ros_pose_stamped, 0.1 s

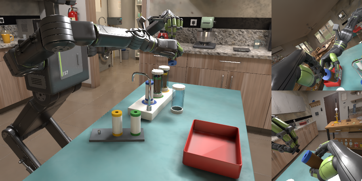R 558 149 266, 6 81 -58, 97 9 22, 30, tips 15 22 124, 23 67 125, 6 68 125, -10 42 56, -22 41 51. L 536 200 335, 27 -58 -76, -33 69 -64, 6, tips 15 -34 124, 23 -55 126, 6 -54 125, -10 -43 56, -22 -42 51. Base. Camera 776 -760 432, -38 86 -35, 92 40 1
right_pose: {position: {x: 0.5576, y: 0.1486, z: 0.2657}, orientation: {x: -0.559, y: -0.691, z: -0.375, w: 0.262}}
right_gripper: {position: 0.0303}
right_thumb: {thumb_x: 0.0147, thumb_y: 0.0222, thumb_z: 0.1241}
right_index: {index_x: 0.0232, index_y: 0.0674, index_z: 0.1250}
right_middle: {middle_x: 0.0056, middle_y: 0.0676, middle_z: 0.1251}
right_ring: {ring_x: -0.0104, ring_y: 0.0424, ring_z: 0.0558}
right_little: {little_x: -0.0219, little_y: 0.0414, little_z: 0.0508}
left_pose: {position: {x: 0.5363, y: 0.2000, z: 0.3348}, orientation: {x: -0.207, y: 0.916, z: -0.335, w: 0.072}}
left_gripper: {position: 0.0056}
left_thumb: {thumb_x: 0.0153, thumb_y: -0.0339, thumb_z: 0.1242}
left_index: {index_x: 0.0235, index_y: -0.0552, index_z: 0.1260}
left_middle: {middle_x: 0.0057, middle_y: -0.0537, middle_z: 0.1254}
left_ring: {ring_x: -0.0104, ring_y: -0.0430, ring_z: 0.0558}
left_little: {little_x: -0.0219, little_y: -0.0421, little_z: 0.0508}
base: {forward: 0.0000, left: 0.0000, turn_left: 0.000}

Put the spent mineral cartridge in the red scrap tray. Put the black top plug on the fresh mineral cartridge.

right_pose: {position: {x: 0.5558, y: 0.1406, z: 0.2674}, orientation: {x: -0.559, y: -0.691, z: -0.375, w: 0.262}}
right_gripper: {position: 0.0155}
right_thumb: {thumb_x: 0.0162, thumb_y: 0.0372, thumb_z: 0.1206}
right_index: {index_x: 0.0223, index_y: 0.0595, index_z: 0.1230}
right_middle: {middle_x: 0.0060, middle_y: 0.0593, middle_z: 0.1220}
right_ring: {ring_x: -0.0107, ring_y: 0.0427, ring_z: 0.0555}
right_little: {little_x: -0.0215, little_y: 0.0414, little_z: 0.0507}
left_pose: {position: {x: 0.5363, y: 0.1999, z: 0.3349}, orientation: {x: -0.207, y: 0.916, z: -0.335, w: 0.072}}
left_gripper: {position: 0.0000}
left_thumb: {thumb_x: 0.0184, thumb_y: -0.0496, thumb_z: 0.1192}
left_index: {index_x: 0.0207, index_y: -0.0420, index_z: 0.1207}
left_middle: {middle_x: 0.0057, middle_y: -0.0499, middle_z: 0.1235}
left_ring: {ring_x: -0.0106, ring_y: -0.0433, ring_z: 0.0556}
left_little: {little_x: -0.0215, little_y: -0.0420, little_z: 0.0507}
base: {forward: 0.0001, left: -0.0001, turn_left: 0.000}
